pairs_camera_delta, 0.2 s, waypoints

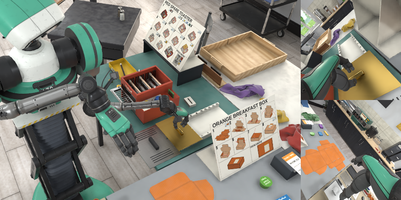R -96 129 1032, -4 73 68, 82 41 -39, 96, tips 15 -12 123, 21 106 124, 4 106 125, -13 107 122, -28 104 102. L 153 134 1688, -5 74 67, -84 33 -43, 25, tips 15 -27 125, 23 -67 126, 7 -67 126, -10 -40 66, -21 -39 59. Base. Camera 1320, 4 -73 -68

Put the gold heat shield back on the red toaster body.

R: position x=+0 y=-1 z=+0 | L: position x=-1 y=+5 z=+6 rotation rx=-0.1 ry=+0.1 rz=+0.0 grip=-1 thumb thumb_x=+0 thumb_y=+0 thumb_z=+0 index index_x=+0 index_y=+0 index_z=+0 middle middle_x=+0 middle_y=+0 middle_z=+0 ring ring_x=+0 ring_y=+0 ring_z=+0 little little_x=+0 little_y=-1 little_z=+0 | base forward=+0 left=+0 turn_left=+0.0
